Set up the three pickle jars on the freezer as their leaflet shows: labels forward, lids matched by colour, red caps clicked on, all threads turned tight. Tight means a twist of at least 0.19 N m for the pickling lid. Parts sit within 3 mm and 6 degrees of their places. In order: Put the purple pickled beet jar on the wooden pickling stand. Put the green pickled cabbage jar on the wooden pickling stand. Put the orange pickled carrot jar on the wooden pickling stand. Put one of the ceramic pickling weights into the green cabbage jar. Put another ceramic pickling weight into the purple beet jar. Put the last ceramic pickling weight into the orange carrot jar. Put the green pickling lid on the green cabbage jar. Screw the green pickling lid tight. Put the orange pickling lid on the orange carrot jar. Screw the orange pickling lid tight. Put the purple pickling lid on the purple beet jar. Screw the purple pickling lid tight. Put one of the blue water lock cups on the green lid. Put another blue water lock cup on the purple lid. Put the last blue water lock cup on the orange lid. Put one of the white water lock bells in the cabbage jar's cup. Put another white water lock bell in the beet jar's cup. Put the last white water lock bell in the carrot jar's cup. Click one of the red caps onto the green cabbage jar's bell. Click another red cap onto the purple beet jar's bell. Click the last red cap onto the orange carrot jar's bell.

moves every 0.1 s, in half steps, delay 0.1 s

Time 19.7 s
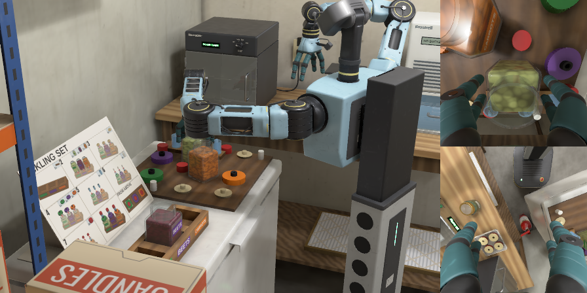C523 R579654777500600500432500426112t519434631i519566631m481566631r481434631e656601775 L478701732500600500406500535086t519551631i519449631m481448631r481552632e485653656

Lt500488500i500511500m500511500r500489500
Lt500499500i500511500m500511500r500489500
Lt500499500i500501500m500501500r500500499
Lt500486499i500520499m500520499r500482499
Lt500473496i500538493m500538493r500463493
Lt500465493i500551486m500551486r500450486
Li500550485
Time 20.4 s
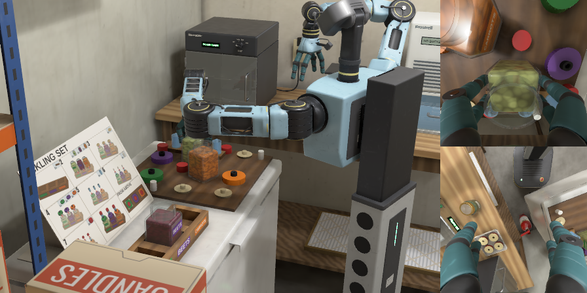C523 R579654777500600500432500426112t519434631i519566631m481566631r481434631e656601775 L478701732500600500406500535072t519544631i519455631m481455631r481544631e485653656

Lm500551485
hold
Li500550485
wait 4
L503496497
hold
hold
L503472497500504500500
L503444497500508500500
L501404498502516501500
L501374498502522501500
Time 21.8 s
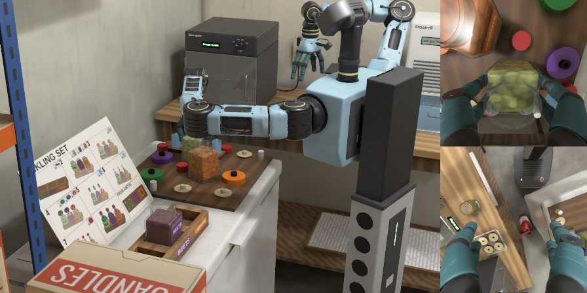C523 R579654777500600500432500426112t519434631i519566631m481566631r481434631e656601775 L478694732500600500408500539072t519543630i519455631m481455631r481543631e485651656

L501358494500526500500e506436516
L499354488500528500500e510414511
L493356477500530500500e514402498
L485360465500530500500e520400485
L476372443500530500500e522406466
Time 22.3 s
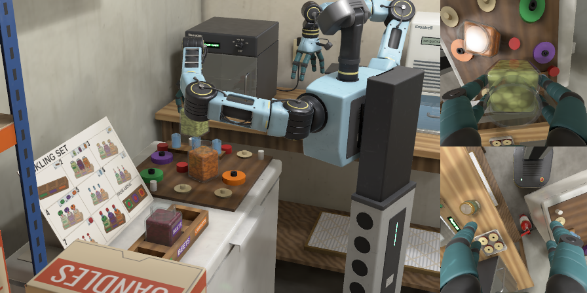C523 R579654777500600500432500426112t519434631i519566631m481566631r481434631e656601775 L477668729500600500417500556072t519543630i519455631m481455631r481543631e487634656

L469390420500528500500e522422444
L463412399500528500500e520440423
L459432384501528503500e520452414
L459452375499530502500e519470407
L459468369500530500500e518486405
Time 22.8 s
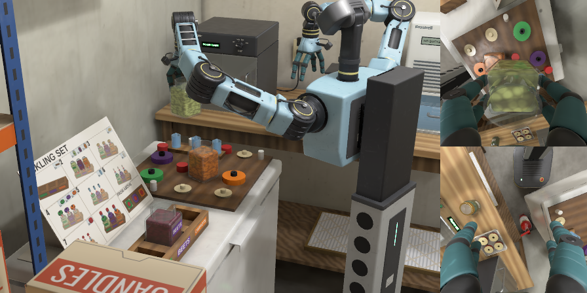C523 R579654777500600500432500426112t519434631i519566631m481566631r481434631e656601775 L469648711500600500431500573072t519543630i519455631m481455631r481543631e492621640

L463480366498530499500e515506406
L465488365500528500500e513522409
L468492364497528501500e515530415
L468496364497528501500e525522417
L471498363497530501500e536512417
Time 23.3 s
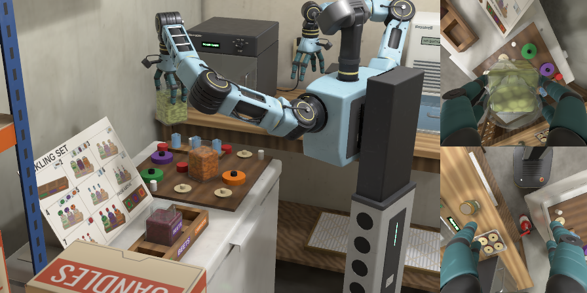C523 R579654777500600500432500426112t519434631i519566631m481566631r481434631e656601775 L460645682500600501449499586072t519543630i519455631m481455631r481543631e495624620

L475502363497530501500e541508420
L479504369497528501500e544506428
L487502404498520499500e531506453
L493500448e517500477
Le507496494
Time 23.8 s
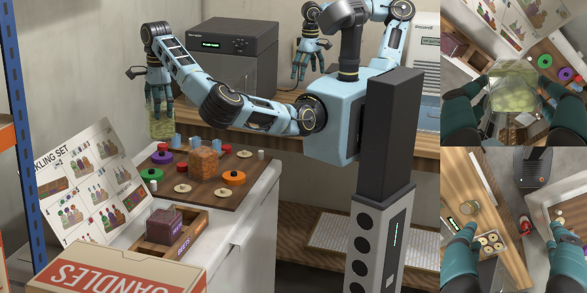C523 R579653776500600500432500426112t519434631i519566631m481566631r481434631e656601775 L455647655501600501467499594072t519543630i519455631m481455631r481543631e502627606

L503494499
hold
L505492498499500502500
L505494498
hold
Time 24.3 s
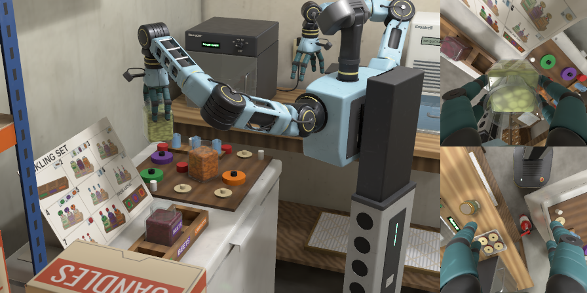C523 R579654777500600500432500426112t519434631i519566631m481566631r481434631e656601775 L455647655500600500467500594072t519543630i519455631m481455631r481543631e503627606

hold
R504498502
R504492502e497496505 Le500490500
R504482500e497486505 L504494500e499488497
R504472500e498474504 Le498486495
